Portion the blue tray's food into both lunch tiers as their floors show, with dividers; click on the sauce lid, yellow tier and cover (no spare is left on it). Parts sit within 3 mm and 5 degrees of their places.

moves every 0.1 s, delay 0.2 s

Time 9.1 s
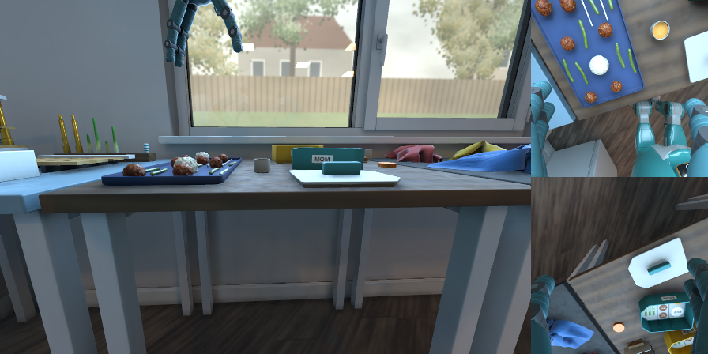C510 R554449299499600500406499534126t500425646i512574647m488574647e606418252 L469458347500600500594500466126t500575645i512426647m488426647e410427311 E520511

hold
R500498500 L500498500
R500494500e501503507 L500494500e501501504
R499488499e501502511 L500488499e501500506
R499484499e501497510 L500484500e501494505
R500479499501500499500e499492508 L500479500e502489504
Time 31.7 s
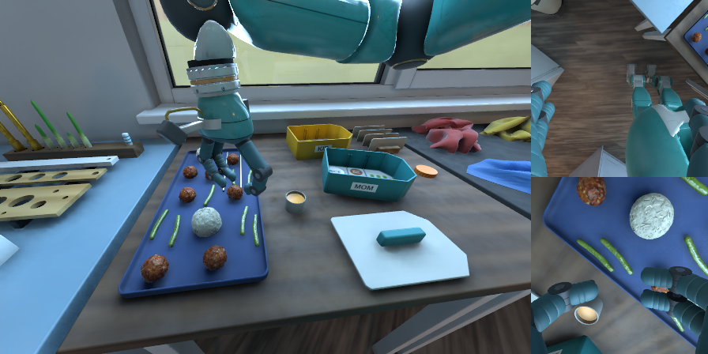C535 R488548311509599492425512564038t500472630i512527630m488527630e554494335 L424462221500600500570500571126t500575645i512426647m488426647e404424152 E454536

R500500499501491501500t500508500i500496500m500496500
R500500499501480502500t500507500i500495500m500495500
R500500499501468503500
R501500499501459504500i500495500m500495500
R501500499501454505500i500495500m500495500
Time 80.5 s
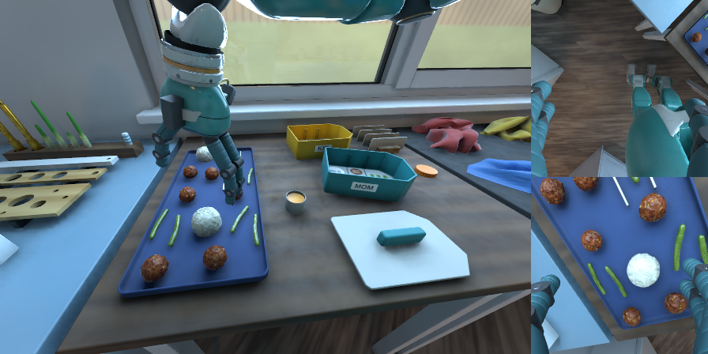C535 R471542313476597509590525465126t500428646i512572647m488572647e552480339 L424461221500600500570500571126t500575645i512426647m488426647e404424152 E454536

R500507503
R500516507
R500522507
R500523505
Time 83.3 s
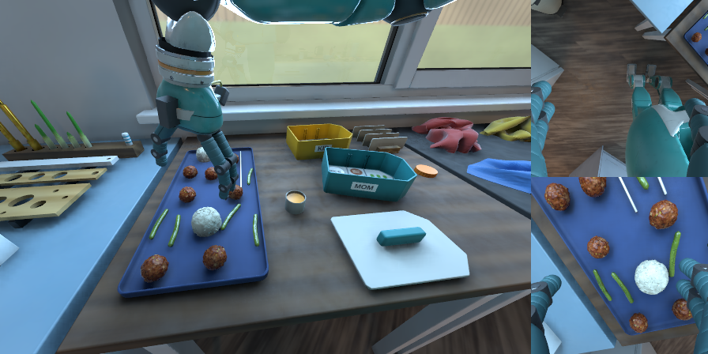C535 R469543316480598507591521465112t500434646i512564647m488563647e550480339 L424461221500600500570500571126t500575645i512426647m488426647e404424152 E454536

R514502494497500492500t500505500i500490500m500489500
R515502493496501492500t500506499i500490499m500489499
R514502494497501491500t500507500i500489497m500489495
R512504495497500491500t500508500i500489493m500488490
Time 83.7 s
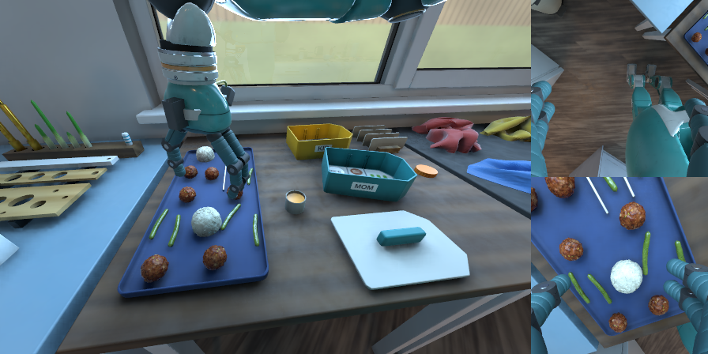C535 R476544313493600503593508464092t500443646i512552647m488551647e549480339 L424461221500600500570500571126t500575645i512426647m488426647e404424152 E454536

R511506495497499492500t500508500i500487487m500487485
R508510496497500493500t500509496i500488486m500489488
R505513498498500494500t500509493i500489490m500490493
R502510499499500496500t500509490i500490496m500490498
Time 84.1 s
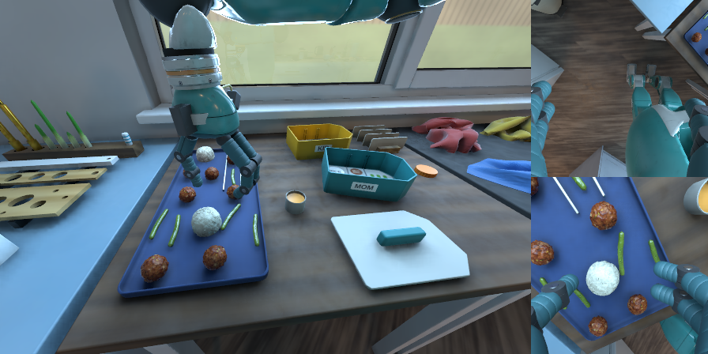C535 R482546310505600498593494464069t500451646i512538640m488536638e548480339 L424461221500600500570500571126t500575645i512426647m488426647e404424152 E454536

Rt500512487i500491499m500488499
Rt500511490i500488500m500493500
Rt500508494i500494500m500495500
Rt500506498i500495500m500496500
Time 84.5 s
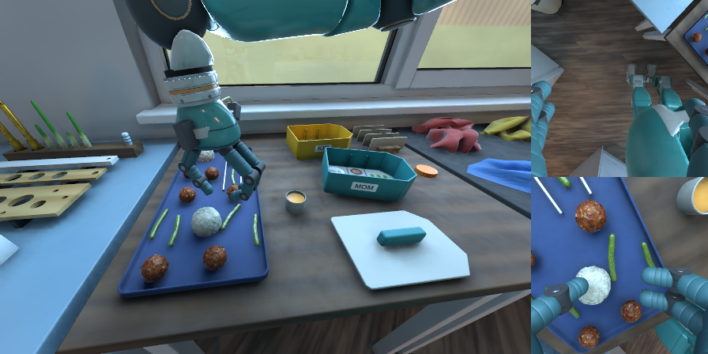C535 R483550310511599495592488464043t500464636i512525631m488523631e546482338 L424461221500600500570500571126t500575645i512426647m488426647e404424152 E454536

Rt500505500i500497500
Rt500505500
R501511503500501500500t500507500
R501524506500502500500t500506500
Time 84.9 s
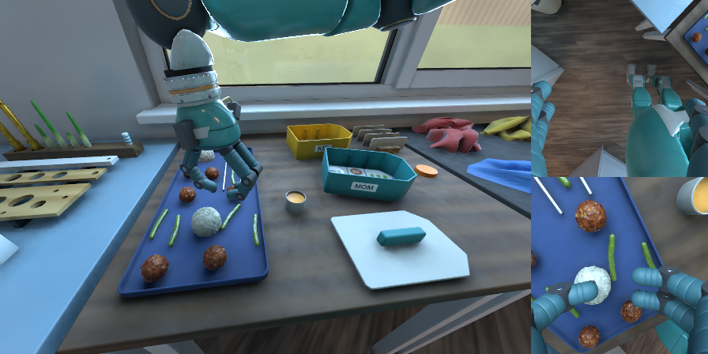C535 R483550310511599496592488464027t500473630i512518631m488517631e546482338 L424461221500600500570500571126t500575645i512426647m488426647e404424152 E454536

R500531506t500506500
R499531504500501501500t500501499i500499499m500499499
R500526502t500501500i500500499m500501500
R501518501t500501500m500501500
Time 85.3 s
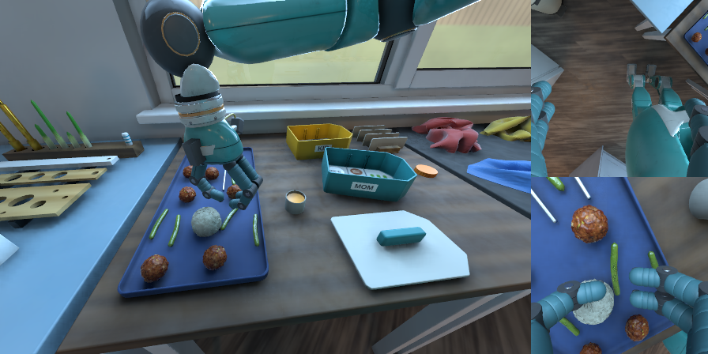C535 R483558312512599495592487462019t500480630i512516631m488516631e546486338 L424461221500600500570500571126t500575645i512426647m488426647e404424152 E454536

R500509500i500501500m500501500
R500504500
hold
Rt500501501i500498500m500498500
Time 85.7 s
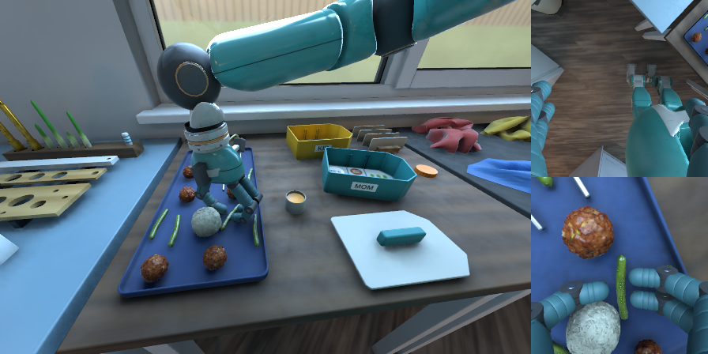C535 R483566312510599495592489462017t500482629i512516630m488517630e546490336 L424461221500600501570500571126t500575645i512426647m488426647e404424152 E454536

Rt500504501i500495500m500495500
hold
Ri500495500m500495500
Rt500502501i500495500m500495500
Ri500495500m500495500
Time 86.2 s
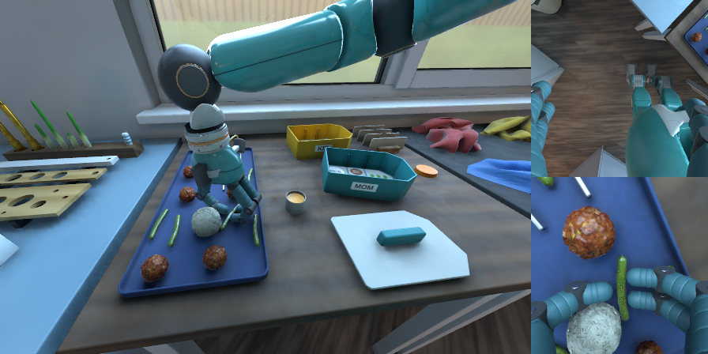C535 R483566312510599496592489462010t500486628i512513630m488514630e547491336 L424461221500600500570500571126t500575645i512426647m488426647e404424152 E454536

Rt500502501i500495500m500495500
Rt500497501i500495500m500501500
Rt500499500i500500499m500499499
Rt500501499i500499498m500498498
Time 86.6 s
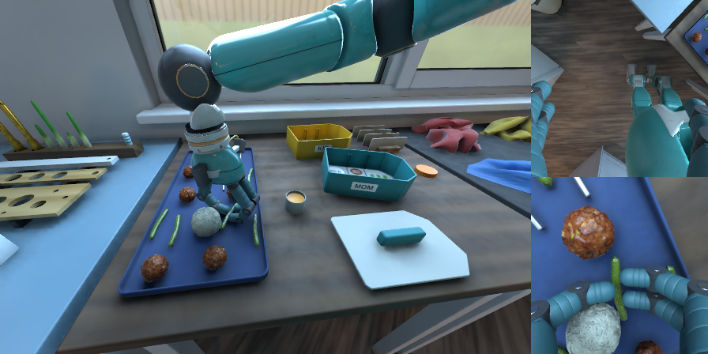C535 R483566312510599496592489462004t500488628i512508631m488509631e546491336 L424461221500600500570500571126t500575645i512426647m488426647e404424152 E454536

Rt500502500i500500499
R500499500i500499499m500497499
R500496500
R500492500t500502500
R500489500i500498500
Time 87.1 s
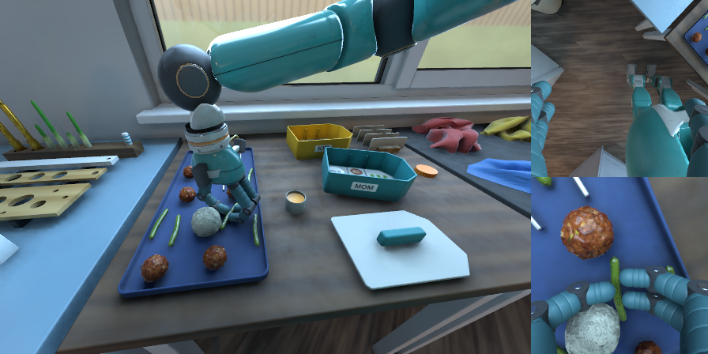C535 R483566312511599495592488462004t500488628i512508630m488509630e547490336 L424461221500600500570500571126t500575645i512426647m488426647e404424152 E454536

R500486500t500503499
R500485500
R500489500
Ri500497499m500498500
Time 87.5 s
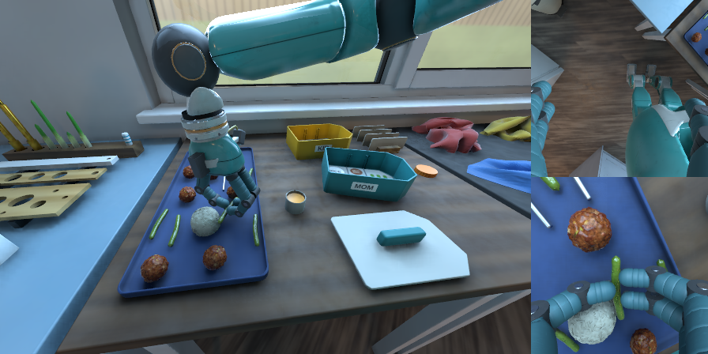C535 R483561312511599495592489462003t500488629i512508630m488508630e547488337 L424461221500600501570500571126t500575645i512426647m488426647e404424152 E454536

Rt500503498
hold
R500500500
R501491501500501500500
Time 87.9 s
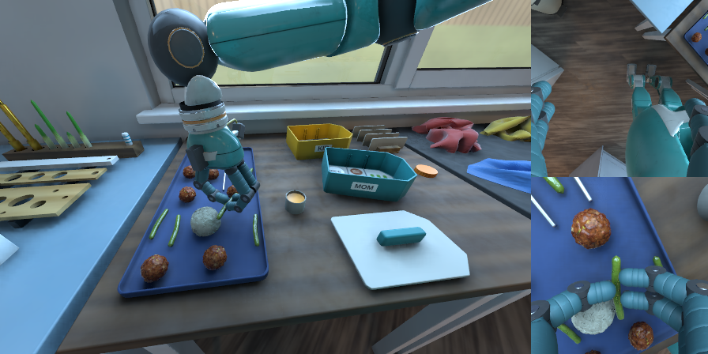C535 R483559312511599495592488462003t500488629i512508631m488508631e547487337 L424461221500600500570500571126t500575645i512426647m488426647e404424152 E454536

R503479503500504500500
R512478512501514501500
R523486524501526502500
R532491535502536503500
